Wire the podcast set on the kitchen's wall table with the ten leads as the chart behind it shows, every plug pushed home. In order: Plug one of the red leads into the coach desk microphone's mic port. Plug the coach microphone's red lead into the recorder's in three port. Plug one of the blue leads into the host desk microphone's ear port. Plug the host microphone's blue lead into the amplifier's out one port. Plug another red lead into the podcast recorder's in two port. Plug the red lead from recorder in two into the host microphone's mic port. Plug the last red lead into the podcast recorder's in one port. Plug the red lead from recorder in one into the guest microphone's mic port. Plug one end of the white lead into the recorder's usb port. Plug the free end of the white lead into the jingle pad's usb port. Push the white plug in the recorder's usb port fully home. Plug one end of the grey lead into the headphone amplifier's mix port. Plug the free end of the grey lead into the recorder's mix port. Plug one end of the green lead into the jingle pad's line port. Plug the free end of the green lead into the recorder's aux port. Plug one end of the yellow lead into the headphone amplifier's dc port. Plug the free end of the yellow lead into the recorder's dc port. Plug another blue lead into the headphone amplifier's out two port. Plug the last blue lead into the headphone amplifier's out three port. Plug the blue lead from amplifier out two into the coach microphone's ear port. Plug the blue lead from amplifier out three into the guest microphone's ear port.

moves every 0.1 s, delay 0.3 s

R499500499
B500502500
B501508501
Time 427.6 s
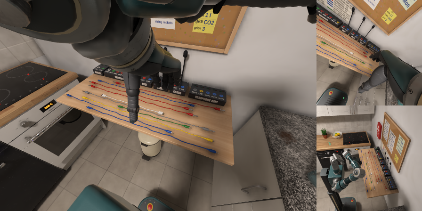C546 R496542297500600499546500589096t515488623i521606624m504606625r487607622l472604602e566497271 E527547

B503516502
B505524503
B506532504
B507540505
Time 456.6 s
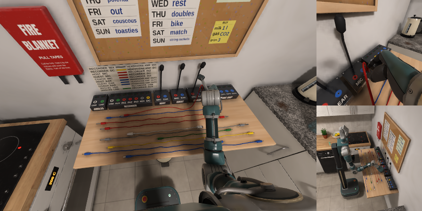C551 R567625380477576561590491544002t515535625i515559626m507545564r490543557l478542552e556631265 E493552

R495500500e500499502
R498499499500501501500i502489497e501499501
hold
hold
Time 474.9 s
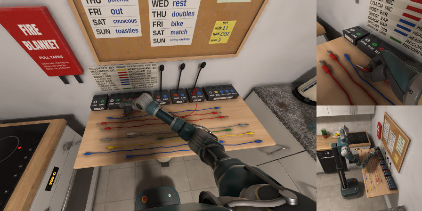C551 R449649353463591480452500588001t515535625i516559626m506544565r491541557l479539553e547616294 E493552

R500483502503511500500m500500502r500501502l500501501
R500481503503514500500i500495499r500500502l500500502
R500479504504517500500m500500502
R500479506505518501500
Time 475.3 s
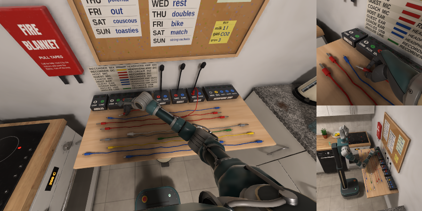C551 R449644354462591483457499590002t514535624i516559625m507544564r490542557l478541552e546616293 E493552

R501482508505519501500i501493498r500500501e489503497
R501487511504518500500t501507498i501492497
R501491514504518500500t502508498i502491497m500500499r500500499l501501499
R501497517504518500500t502505499i501494498
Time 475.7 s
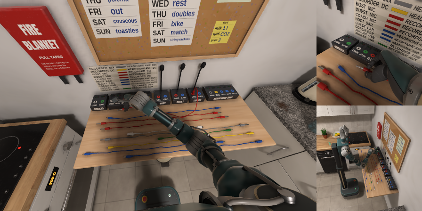C551 R449637357458591496477494597002t514535624i516559626m507544566r490542559l478540553e544618292 E493552

R501501517504517500500t502506499i501494498r500500499
R501505515503514500500m500500501r500500501l500500501
R501506510503510500500t501506499
R501507505502506500500l500499501
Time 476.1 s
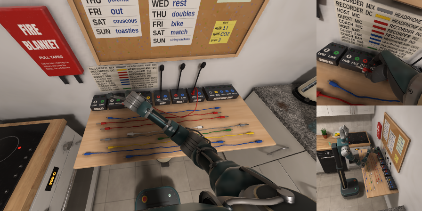C551 R450633364459590514506487599002t515535624i516559625m507544566r490542558l479541553e536619290 E493552

R500505501
hold
R499501499
R499500499
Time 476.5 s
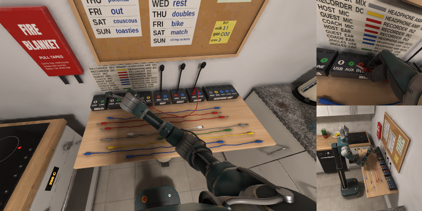C551 R451636369461590521518485597002t515534625i516559625m507544566r490542559l478541554e533619289 E493552

hold
hold
R501502498500499500500i501496499m500500501
R503506497500497500500r500499501l501500501
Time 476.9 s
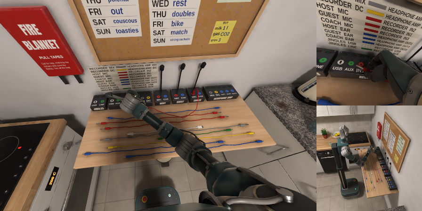C551 R451636369461590522518484597002t515534625i516559625m507544567r490542559l478540554e533619289 E493552

R503507497
R501506498t500505499
R499505498
R500505498501500502500i500495499m500500501
R501506499501499507500t501503499
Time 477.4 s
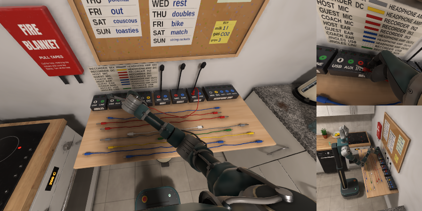C551 R452638368460590521516484598002t515535625i516559626m507544567r490541560l479540554e535620288 E493552

R502506499502498513500i500495499r500500501l500500501
R502506499502497516500m500500501e519509489
R502506498502497517500t499503499
R502505498502497515500
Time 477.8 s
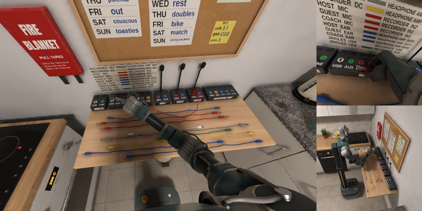C551 R452639369456587522516484597002t515536625i516560626m507544568r490541560l479540555e536621287 E493552

R501505498502498513500
R500504498501499508500m500500501r500500501
hold
hold
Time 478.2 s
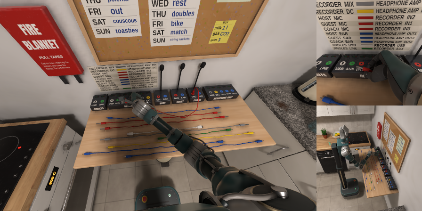C551 R452639368436573522515484598002t516535625i516560626m507544569r490541561l479540555e544625282 E493552

R499501499t500505499i501493498l500500501
R499498499t500510497i502488496r500500499
R500493498t501516495i503483493m500500497r500500498l500500498
R500487496t500515495i502485494r500500497
R501483493502499499500t501510497i501490497l501501498
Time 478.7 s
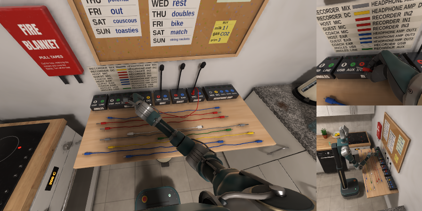C551 R452639369432570522516484598002t516535625i516560626m507544570r490541562l478540556e544625281 E493552

R500482490503498496500t501509498i500493498m500500497r500501497l501501498
R501484490504495492500i501493498l500501498
R501485491505493489500
R502487493506492487500t502509497i502491497m500501498e513487517
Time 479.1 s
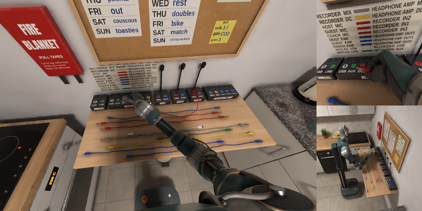C551 R453634367433570523515483597002t514535625i516558625m507544567r490541559l479541554e546625281 E493552

R501489493507491486500i501492497
R501490494508490485500i501491497r499501499
R501491493508490484500i501492497
R502491494508490484500
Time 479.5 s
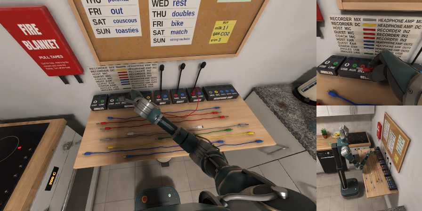C551 R454629364442579522502474597002t514535625i516559626m507545564r490542557l478541552e550621287 E493552

R502491494508490485500
R503492495508490485500
R503493495507490484500
R504495497507490484500
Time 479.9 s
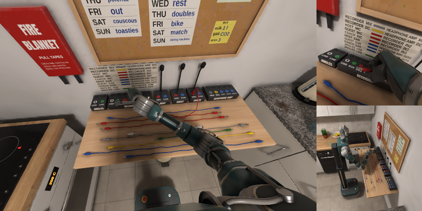C551 R456626361457587525482465592003t515535625i516559625m507545563r489543557l478541552e554616293 E493552

R505498499508491484500
R505499501508490485500e508484514
R503499503508490485500e506482515
R501499506508490485500
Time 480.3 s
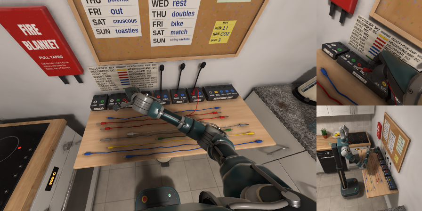C551 R458624361474592529461462584003t515535625i516559625m507545563r489543557l478541552e557610298 E493552

R498499507508491485500
R498499508507491484500
R498499507507490484500
R499499508508490485500
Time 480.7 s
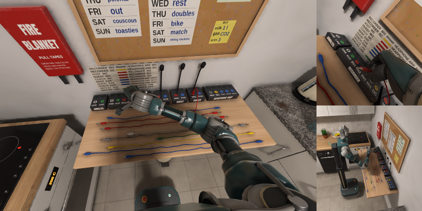C551 R460624363489592538442463573003t515535625i516559625m507545563r489543557l478541552e558603303 E493552

R499500507508490485500
R499500507508491485500
R498500507508491484500
R498500508508490485500
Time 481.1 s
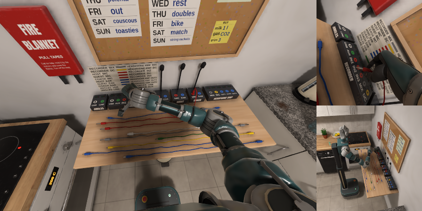C551 R461624366501589546428469562003t515535625i516559625m507545563r489543557l478541552e557599307 E493552

R499500508508490485500
R500500508508490485500
R499500507508491484500e495483509
R499500507507491485500
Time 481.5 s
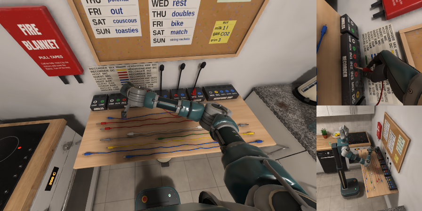C551 R461624371514580558413482546003t515535625i516559625m507545563r489543557l478541552e555592312 E493552

R499500506507492486500
R499501505505493490500
R499500503504495493500
hold
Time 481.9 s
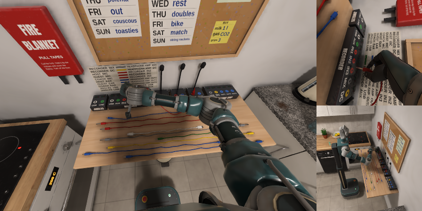C551 R461624375522571567406495535003t515535625i516559625m507545563r489543557l478541552e554587314 E493552

hold
hold
hold
hold
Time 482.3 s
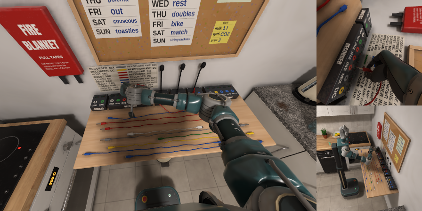C551 R462624377524564573404504528003t515535625i516559625m507545563r489543557l478541552e553585315 E493552

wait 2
R502506500503500500500t502512496i502488496
R505513501506500501500t502515495i502486495
R505516501505500501500t502517495i502484494l500500499
R502511500t502515496i503485495r500500499
R500505499
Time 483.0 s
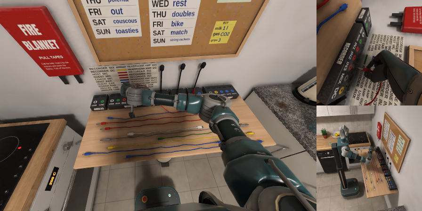C551 R462626377524563574404503528002t515535625i516559625m507545563r489543557l478541552e553585315 E493552

R499502499m500500499
hold
hold
hold
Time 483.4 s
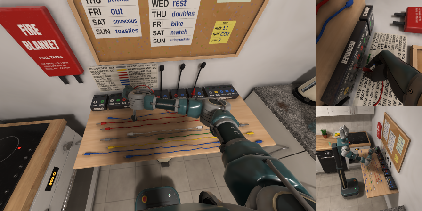C551 R463630378523560576404501528002t515535625i517558625m507545563r490543556l478541551e554589313 E493552

R499501499499500501500
R500503499498500501500
R500504499498500501500
R500504499
hold
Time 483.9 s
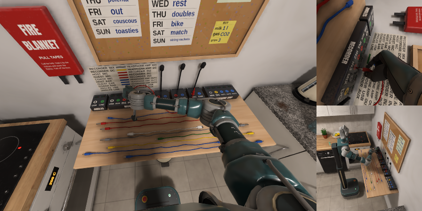C551 R463630378523561576404500528002t515535625i517558626m507545563r490543556l478541551e554589313 E493552

hold
hold
R499501498
hold
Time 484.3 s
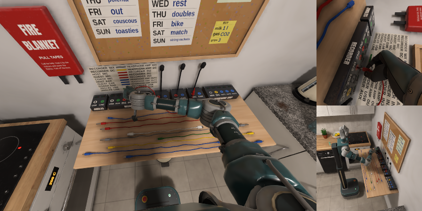C551 R463632378522563575404500528002t515535625i517558626m507545563r490543556l478541551e555590313 E493552

R499501499
hold
hold
Rt503515495
hold
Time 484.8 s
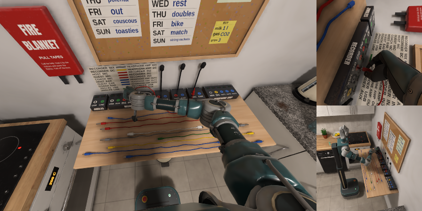C551 R463632378522563575404500528002t515535625i517558626m507545563r490543556l478541551e554590313 E493552

hold
R499503498
R499506498
R500507498501500505500
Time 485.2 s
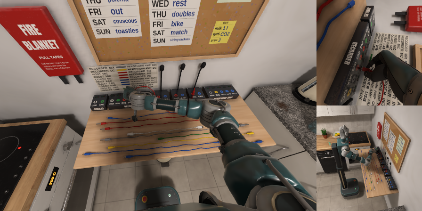C551 R463632378522563575404500528002t516535625i517558626m507545563r490543556l478541551e554590313 E493552

R502507498502500510500t503516494i501484493
R503508498503500512500t504519493i502481492
R503509498504500511500t506522491i503478490
R502509499503500508500t507525490i505476489
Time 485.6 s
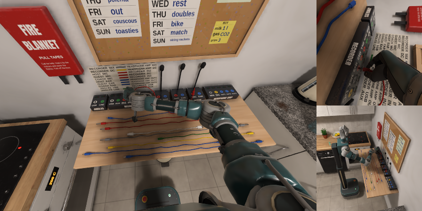C551 R463633378521563575404498528002t515535625i517558626m507545563r490543556l478541551e555592312 E493552

R502509499t507527488i504473487
R502510498t508529487i503469484e501502499
R501510498i506470485
R501512499i506471485
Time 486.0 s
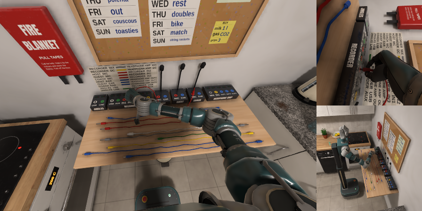C551 R464635378510561578406481527000t513537624i517559625m507545563r490543556l478541551e559599307 E493552

R501513499t511529487
R502514499
R501514499
R501512499
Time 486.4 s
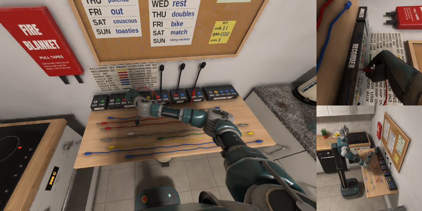C551 R464636378510561579406480527000t511537624i516559625m507545562r490543556l478541551e559599307 E493552

R501511498
R502511498
R502510499
R501504499t513528487
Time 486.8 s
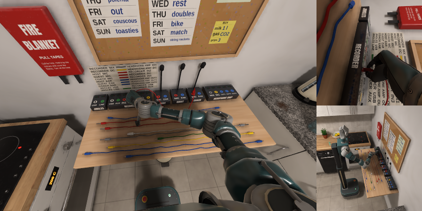C551 R464639378510561579406480527000t512537624i516559625m507545562r490543556l478541551e558600306 E493552

R500499499
R500498499
hold
hold
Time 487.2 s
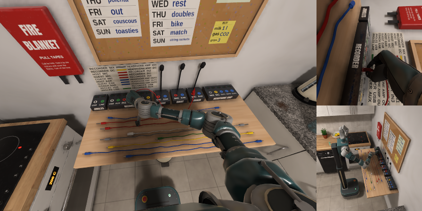C551 R464639378510561579406481527000t512537624i516559625m507545562r490543556l478541551e558600307 E493552

hold
Rt506515495i503484494
Rt499500500i500499500
Rt500499500i500501500
Rt500498500i499501500
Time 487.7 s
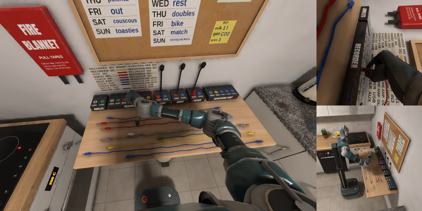C551 R464638378511561578406481527001t513537624i517559625m507545562r490543556l478541551e559599306 E493552

Rt501498500i499501500
Rt501498500
Ri500501499
hold
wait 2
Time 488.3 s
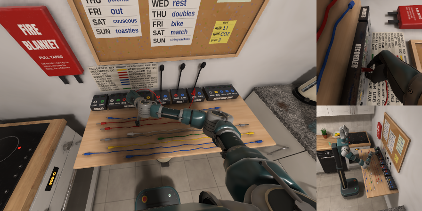C551 R464638377511562578406481528005t513534624i515563626m507545562r490543556l478541551e559599306 E493552

Ri500499500
R499499498
R498498496
R498496492
R497493486
R496488480t500498500m500500502r500499502l500500501
R494485477498502501500t501498500i500499500m500497504r501497503l501497503
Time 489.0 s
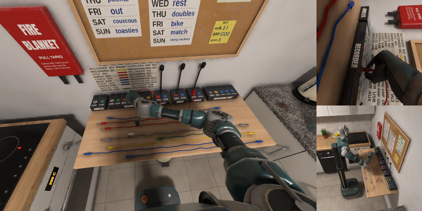C551 R464638377511561578406481528006t513533624i516563625m507545562r490543556l478541551e559599306 E493552

R493483477496505503500m500500506r500498506l501498505
R491485479495509506500m500498505r500499504l501499503e491504500
R490487481493512508500t501500500m499500507r500500503l501500502
R489488483492513509500r500500502l500500502
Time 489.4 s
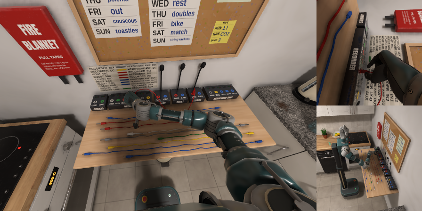C551 R462633369511563577406481529006t514532624i516563625m507543565r490541558l478540553e559600306 E493552

R489488484491514510500m499501504r500500502
R490488484491515510500r500500502l500500502
R490489484491515510500m500500502r500500502l501500502
R490488484491514510500m500500501r500500502
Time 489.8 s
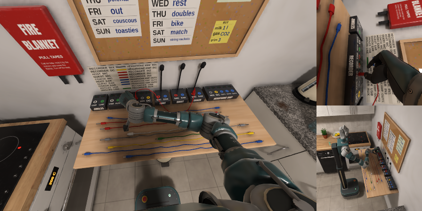C551 R459628362515572568415474546006t515532624i516562625m506543572r490540562l478539556e553603305 E493552

R490489484491514510500r500500502l501500502
R489490485491514510500l500500501
R487491487491514510500
R485494491491514510500
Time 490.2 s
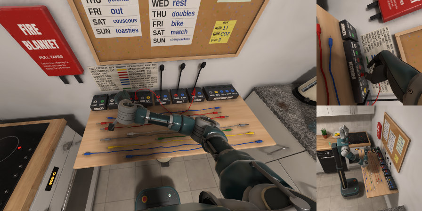C551 R455624355516582554431470566006t515532624i516562625m506543574r490540565l479539559e544607302 E493552

R482496494491515510500
R480498496491515510500e470497498
R479499497491514510500e474491503
R480500498492514510500e477488506
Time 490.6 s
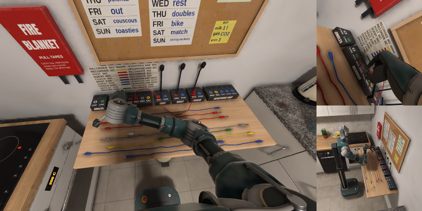C551 R450621351513591540450471582006t515532624i516562625m506543574r490540566l479539559e533610300 E493552

R481503498492514510500e479489505
R482506497491514510500e481490503
R484509496491514510500e484492501
R485512496491514510500e486493501
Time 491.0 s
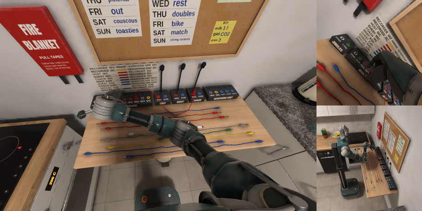C551 R442621349506596526472477593006t515532624i516562625m506543574r490540566l479539560e523606301 E493552

R486513496491514510500e487494500
R486514497491513510500e488494500
R487515496492513510500e490495500
R489517497493511508500e493495501
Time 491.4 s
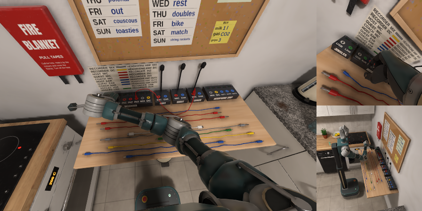C551 R435625348496599513494487599006t515532624i516562625m506543574r490540566l479539560e517603301 E493552

R492520497495508506500e496496501
R496520498497505504500e500497502
R498517498e502498502
R500511499e502499502
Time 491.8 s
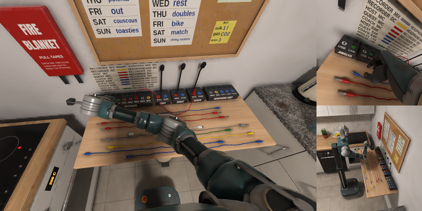C551 R430632347486599504512498599006t515532624i516562625m506543574r490540566l479539560e514601301 E493552

hold
hold
hold
hold
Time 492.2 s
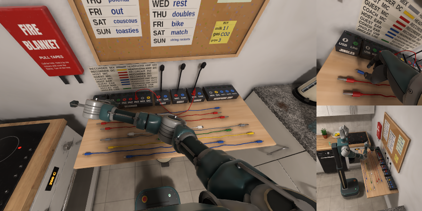C551 R429639346483599502515500599006t515532624i516562625m506543574r490540566l479539560e514601302 E493552

hold
hold
hold
R501500499
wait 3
R498506500500498500500e501496504
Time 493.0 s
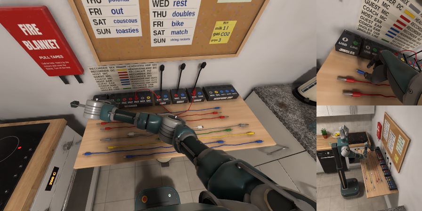C551 R429639346483599502515500599006t515532624i516562625m506543574r490540566l479539560e515601302 E493552

R496513500500496500500e502492507
R495518501501494500500e503491508
R495519500501494500500e502492506
R497517499e501495504
R499512499e500496503
